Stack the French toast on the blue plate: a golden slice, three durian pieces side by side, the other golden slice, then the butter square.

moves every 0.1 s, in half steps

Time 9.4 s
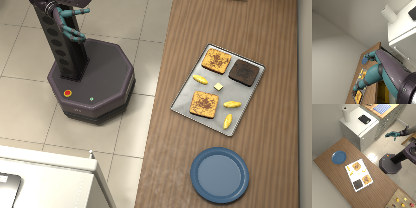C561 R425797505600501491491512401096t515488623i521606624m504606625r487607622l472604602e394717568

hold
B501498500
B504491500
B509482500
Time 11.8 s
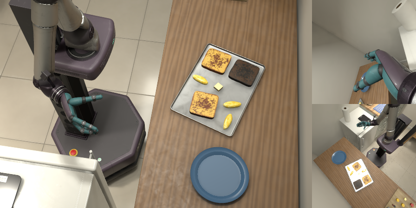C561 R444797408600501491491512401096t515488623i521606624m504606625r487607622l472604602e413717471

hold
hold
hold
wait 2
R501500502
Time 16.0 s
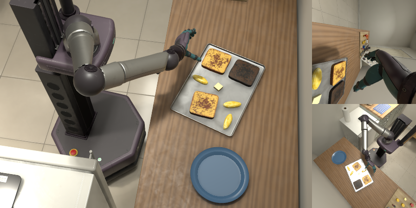C561 R533839507573564525472494596096t515488623i521606624m504606625r487607622l472604602e442767421

R498500501t500501500i500499500m500499500r500499500l500499500
R501510502t500504501i500498501r500498500l500499501
R509524506t500512503i500493502m500494500r500494500l500496502
R519546507t500504501i500496501m500495500l500498502
R527566509t500505500i500494500m500495500r500495500l500494503
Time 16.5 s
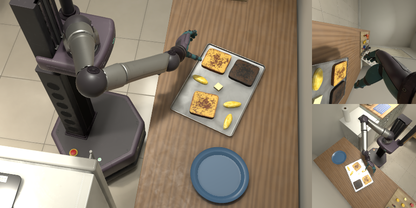C561 R534843507573564525472494596090t515496625i521600626m504602625r488601622l472601604e444769420

R532588513m500495500r500495500l500495503
R536602514501500498500t500503500i500497500m500495500r500495500l500495502e553606493
R536602514t500504500i500495500m500495500r500495500l500497501e549608496
R532594511t500504500i500495500m500495500r500495500l500498501e541598501
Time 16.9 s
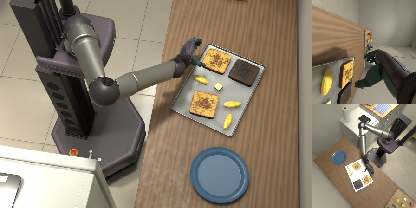C561 R540858509573564525472494596081t515499625i521595626m504596625r488595622l472594607e452784419

R525572509t500504500i500496500m500495500r500495500l500497501e532570504
R515554506t500503500i500497500m500495500r500496500e520554503
R507532504t500507500i500496500m500498500e512536503
Rt500502500i500498500m500498500e504522501
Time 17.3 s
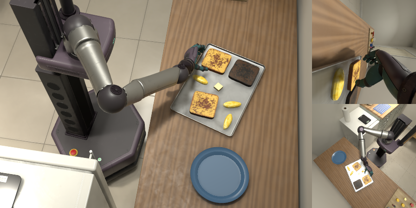C561 R544868510573563525472494596070t515504625i521589625m504590625r488590622l472591608e457795420

R499504502t500507500i500496500m500497500
Rt500498500i500501500m500499500l501498501
hold
Rm500501500l501500500
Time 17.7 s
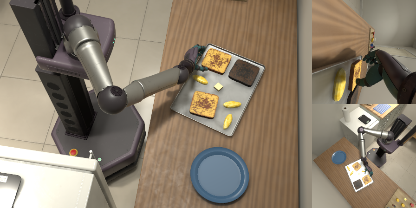C561 R544869510573563525472494596068t515506625i521589626m504589625r488590622l473590609e457796420

Rl500502500
R500500500
R507504504
R515510506
R522520510
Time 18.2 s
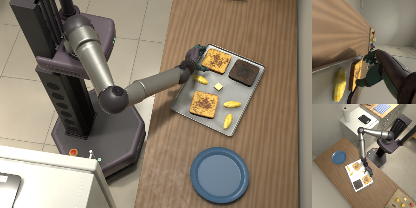C561 R545870511573563525472494596070t515505625i521589625m504589625r488590622l473590609e458796420

R526528511
R520530509
R513530506499502498500
R504524501
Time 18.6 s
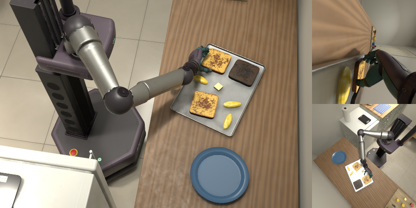C561 R549875512573563525472494596070t515505625i521589625m504589625r488590622l473590609e461801422

R501518498
R501514498500500500500
R501512498t500504500i500494500m500494500r500494500l499496500
R499510502t500510500i500488500m500488500r500488500l499489500
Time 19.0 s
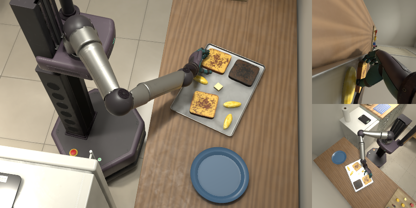C561 R549878512574563525472494596065t515507625i521587625m504586625r488586622l473586610e461804422

R497506503t500511500i500488500m500488500r500488500
R497502505502502501500t500510500i500488500m500488500r500488500l500494499
R497500505t500510500i501488500m500488500r500488500l500491499
R497500505t500510500i501488500m500488500r500488500l500489500
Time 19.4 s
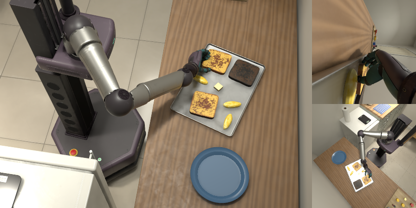C561 R549878513573563525473493596039t515518625i521574626m504570626r488570622l472573609e461805422

R497500505502502501500t500511500i501487500m500494500r500495500l500489500
Rt500512499i500493499m500495499r500495500l500495500
R500502500502502501500t500507499i500491499l500497500
R500502500502502501500i500495499m500499500r500496500l500498500
